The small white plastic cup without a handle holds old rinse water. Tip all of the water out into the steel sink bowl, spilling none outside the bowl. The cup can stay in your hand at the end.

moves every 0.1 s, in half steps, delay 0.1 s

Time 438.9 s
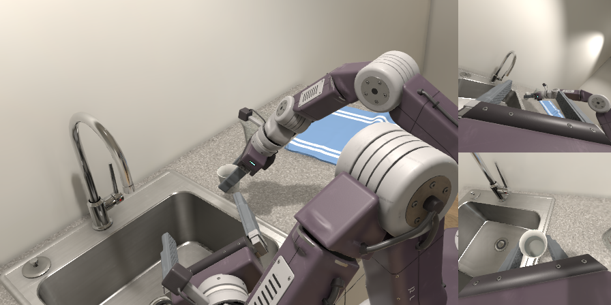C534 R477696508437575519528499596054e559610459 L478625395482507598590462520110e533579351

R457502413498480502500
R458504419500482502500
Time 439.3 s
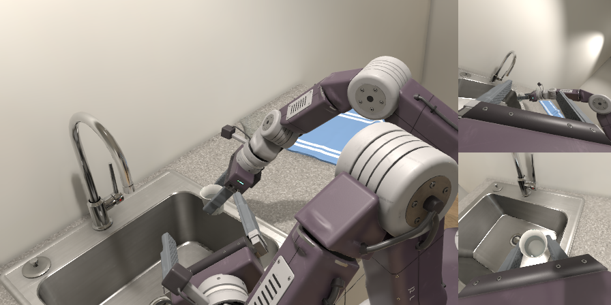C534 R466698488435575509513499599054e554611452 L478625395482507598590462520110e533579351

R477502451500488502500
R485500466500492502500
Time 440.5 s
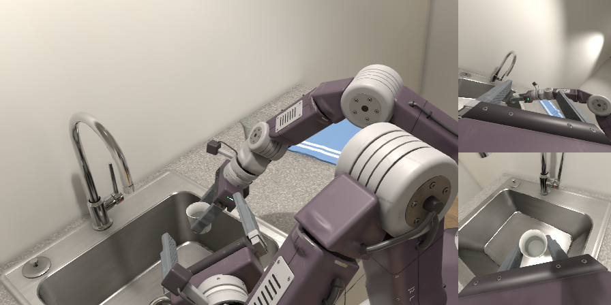C534 R461699478434575503504500600054e551612450 L478625395482507598590462520110e533579351

R504498500514482486500
R504498500521472481500
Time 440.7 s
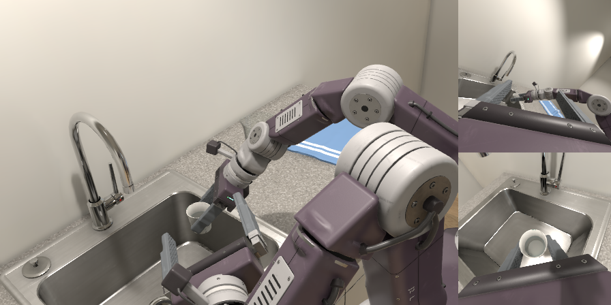C534 R461699478436577502500497600054e551612449 L478625395482507598590462520110e533579351

R504500500525464477500
R506500500529458479500
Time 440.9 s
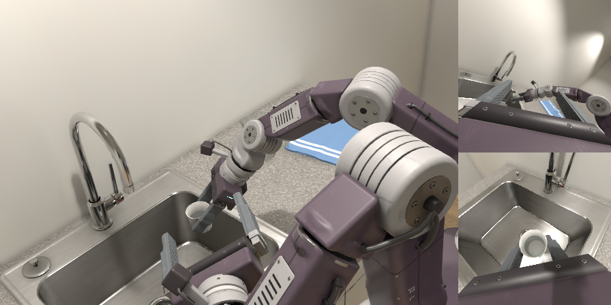C534 R461699478442582502488489599054e549614449 L478625395482507598590462520110e533579351

R506500502529452481500
R504498502528450485500
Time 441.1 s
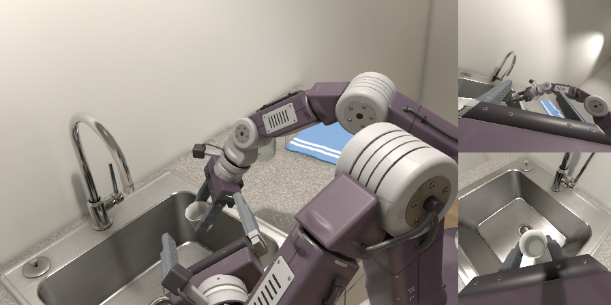C534 R461699478447585502476483595054e549615449 L478625395482507598590462520110e533579351

R504498500528448489500
R504498498528446493500
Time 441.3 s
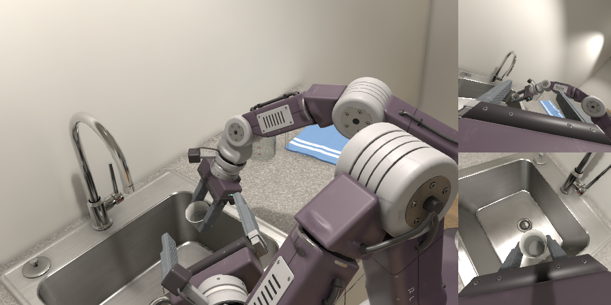C534 R461699478453588502453473584054e547618449 L478625395482507598590462520110e533579351

R502498498526446495500
R502498500526446497500
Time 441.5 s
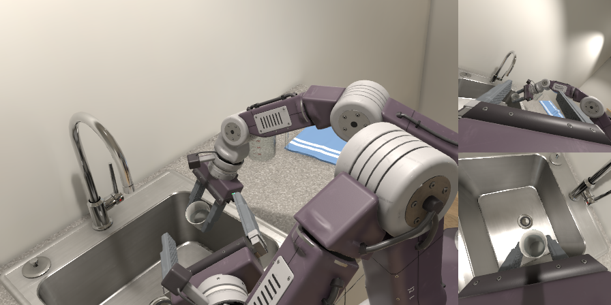C534 R462699478455589502437467570054e546619449 L478625395482507598590462520110e533579351

R502498500526448501500
R500496500524450503500
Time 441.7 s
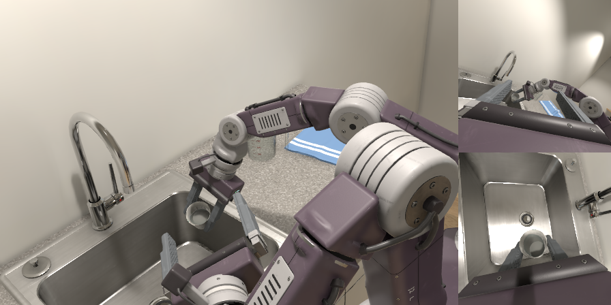C534 R461699478456590502424462552054e546619449 L478625395482507598590462520110e533579351

R500494500524454505500
R498496502524456507500
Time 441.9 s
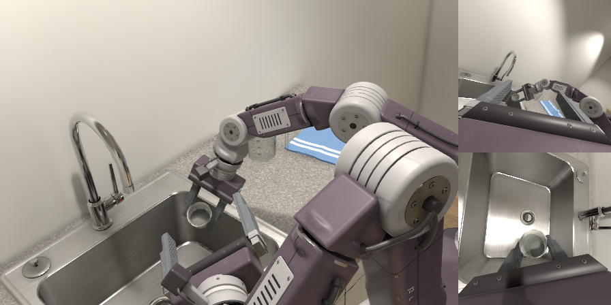C534 R461699478455589502418458539054e546619449 L478625395482507598590462520110e533579351

R498496502522458509500
R496496502522460511500
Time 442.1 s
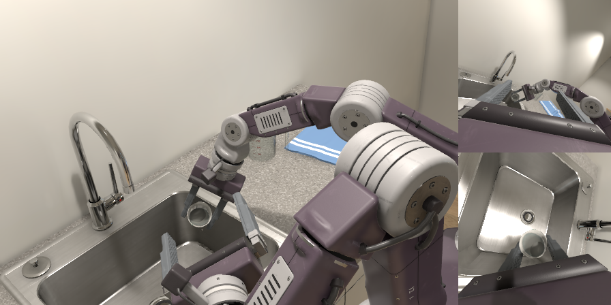C534 R461699478452588502414452517054e547618449 L478625395482507598590462520110e533579351

R494494504524462513500
R494492504524464517500
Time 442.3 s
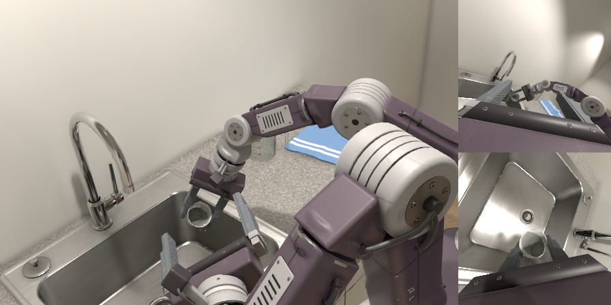C534 R460698478449586502414449504054e547617449 L478625395482507598590462520110e533579351

R492490502521466519500
R490490504521468523500
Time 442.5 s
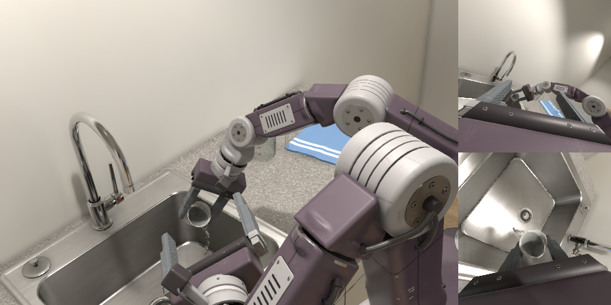C534 R459698479444583502417445488054e548616450 L478625395482507598590462520110e533579351

R488490504523472527500
R488490504521476531500
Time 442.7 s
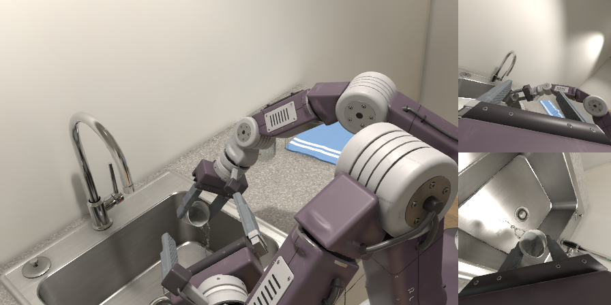C534 R457697479436577501426439471054e550614450 L478625395482507598590462520110e533579351

R488490506519482533500
R486488506517484537500
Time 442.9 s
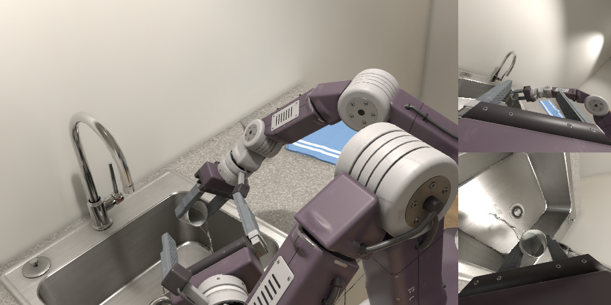C534 R456696479430571501433435463053e551614451 L478625395482507598590462520110e533579351

R486488508517486539500
R484486510517490543500
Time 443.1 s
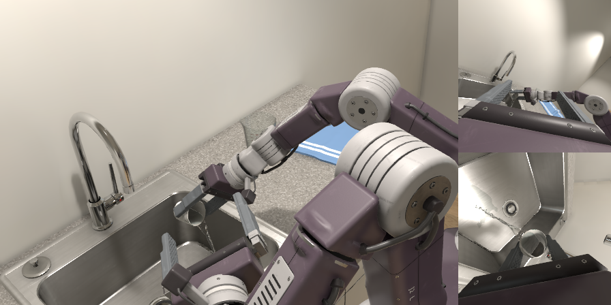C534 R454695480420559501447429454053e551616453 L478625395482507598590462520110e533579351

R484484508517492547500
R488486508519492547500
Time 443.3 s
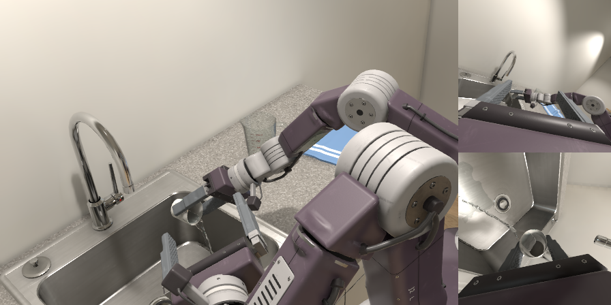C534 R453695480413550501457426449053e551617454 L478625395482507598590462520110e533579351

R492486506519494543500
R496488504517496537500
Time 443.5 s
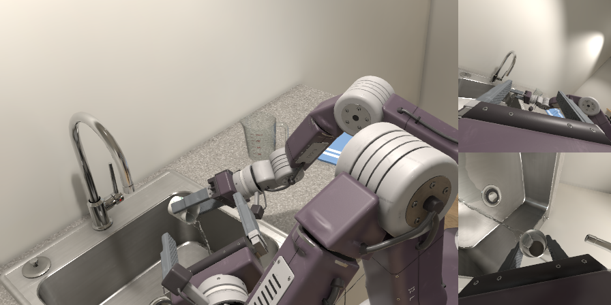C534 R451693481406535501470423443053e550622457 L478625395482507598590462520110e533579351

R498492502513496528500
R500494500509498518500
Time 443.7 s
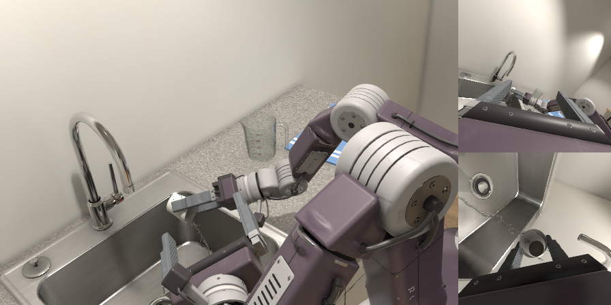C534 R451692482403523501481424438053e549626459 L478625395482507598590462520110e533579351

R502496498
hold
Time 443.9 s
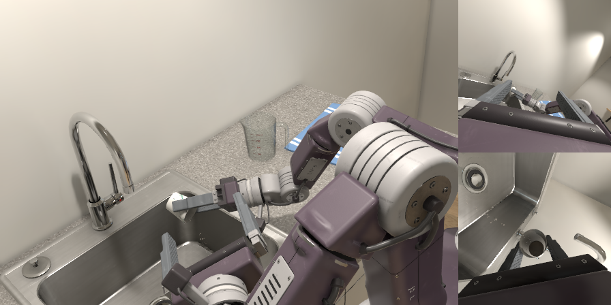C534 R450692482401515501488425435053e548630460 L478625395482507598590462520110e533579351

hold
R502498498
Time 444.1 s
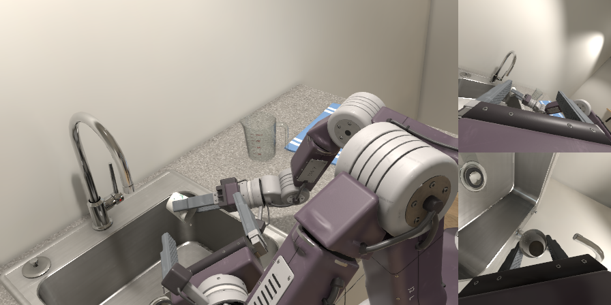C534 R450692482401515501488425435053e548630460 L478625395482507598590462520110e533579351

hold
hold
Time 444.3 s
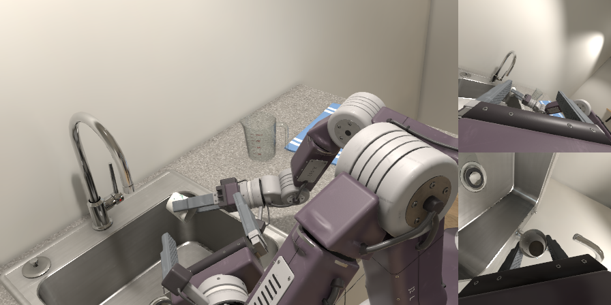C534 R450692482401515501488425435053e548630460 L478625395482507598590462520110e533579351

R502498498
hold
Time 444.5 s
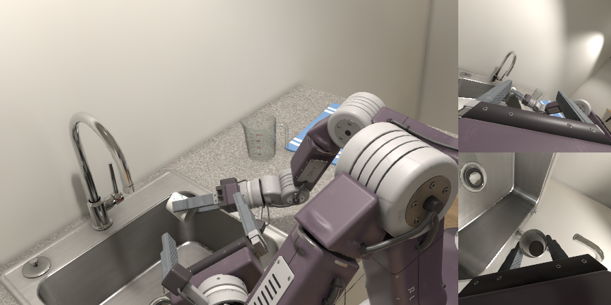C534 R450692482401515501488425435053e548630460 L478625395482507598590462520110e533579351

hold
R502498500498500500500
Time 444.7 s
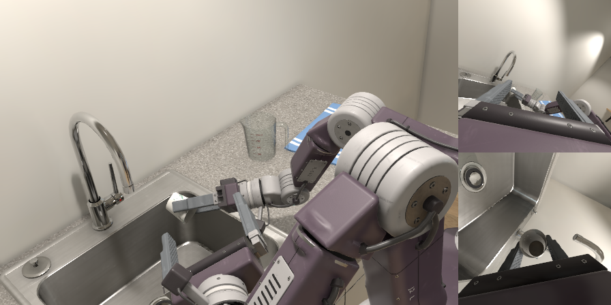C534 R450692482401515501488425435053e548630459 L478625395482507598590462520110e533579351

R502498500486502496500
R504500498474504491500
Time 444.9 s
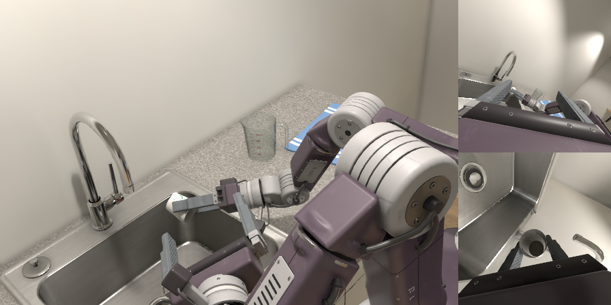C534 R450692482401515501488425435053e548630459 L478625395482507598590462520110e533579351

R506500498458508487500
R506500498448510484500
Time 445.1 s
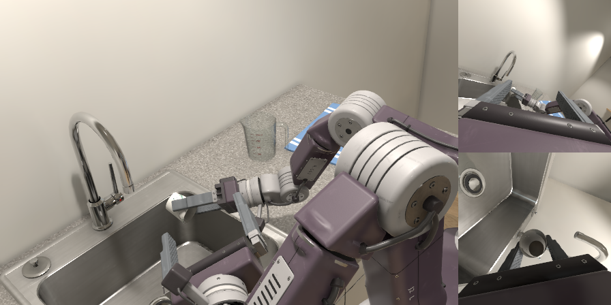C534 R450692482402518501485420442053e548628459 L478625395482507598590462520110e533579351

R506500496445514482500
R508500498445516482500
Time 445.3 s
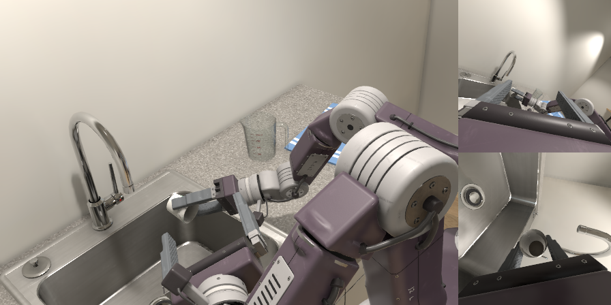C534 R451693481403525501476410464053e549624458 L478625395482507598590462520110e533579351

R508500498445518482500
R508500498445520482500
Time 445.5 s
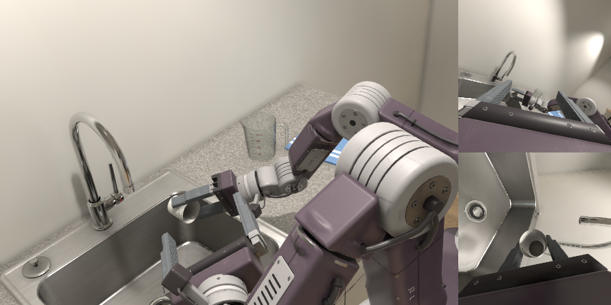C534 R451693481405531501469406485053e550622457 L478625395482507598590462520110e533579351

R506500496445522482500
R506500498447522480500
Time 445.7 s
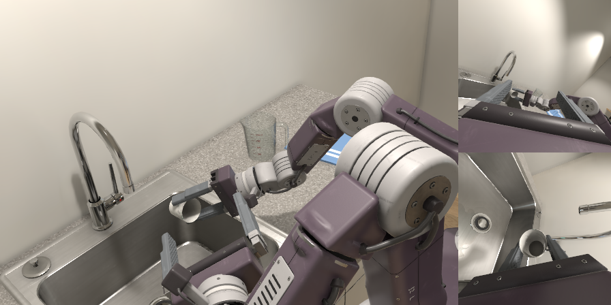C534 R452693481407536501464407501053e550620457 L478625395482507598590462520110e533579351

R506500498449524482500
R508500498449528482500
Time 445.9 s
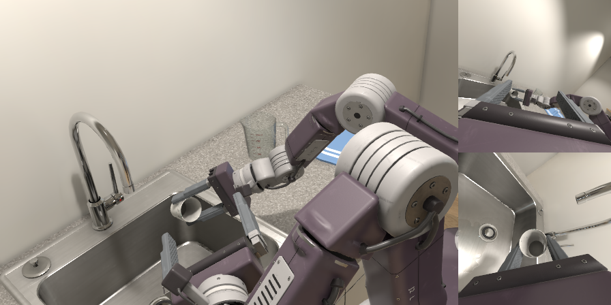C534 R452693481410544501458414528053e551618455 L478625395482507598590462520110e533579351

R508500498449530482500
R508500498449530482500
